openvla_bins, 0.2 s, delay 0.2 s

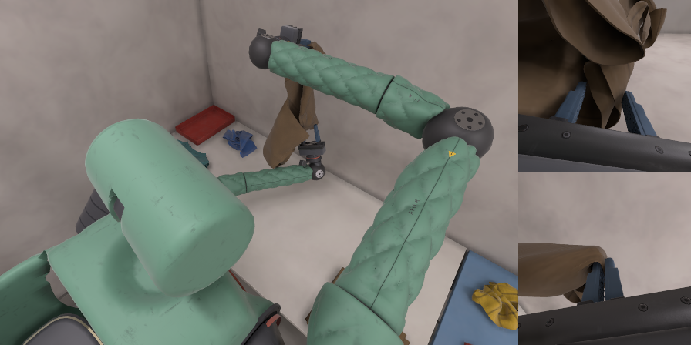R 150 -411 902, 65 -40 65, 13 -79 -61, 4. L 214 -193 1218, -22 -90 -38, 85 1 -53, 52. Base. Camera 1124, 0 -68 -73

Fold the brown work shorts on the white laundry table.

128 128 128 128 128 128 0 128 125 127 128 128 128 120 128 128 128
